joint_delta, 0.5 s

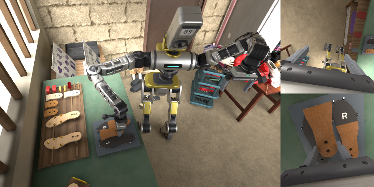R joints 84 67 -95 106 -100 83 115, 418 -342 859, 2 -9 -100, -97 -26 0, 57. L joints 154 33 -130 79 138 -104 33, 412 231 1229, 0 0 -100, 0 -100 0, 110. Torso joints 375. Base. Camera 983 -289 1787, -69 7 -72, 4 100 6

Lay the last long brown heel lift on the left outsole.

R468378500462477490589494 L500500500499501499500500 B500500500
